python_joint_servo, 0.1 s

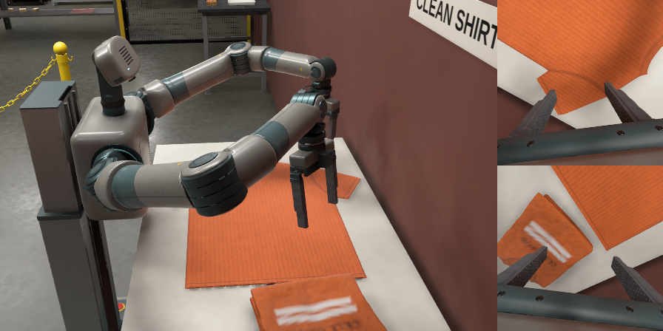R joints 126 49 -107 106 -76 96 -83, 580 -325 1048, 12 -15 -98, 68 73 -3, 128. L joints 108 31 -99 80 -75 93 -91, 689 207 972, -1 0 -100, -66 75 0, 95. Torso joints 584. Base. Camera 333 -1327 1733, 7 87 -48, 100 -8 -1
right.servo_j([2.192, 0.853, -1.872, 1.853, -1.331, 1.682, -1.455])
right.gripper.move(0.128)
left.servo_j([1.879, 0.549, -1.733, 1.397, -1.310, 1.617, -1.583])
left.gripper.move(0.095)
torso.move(0.584)
base.move(0.000, 0.000, 0.000)

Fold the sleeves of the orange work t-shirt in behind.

right.servo_j([2.201, 0.842, -1.893, 1.839, -1.364, 1.695, -1.311])
left.servo_j([1.867, 0.520, -1.749, 1.335, -1.317, 1.597, -1.464])
left.gripper.move(0.092)
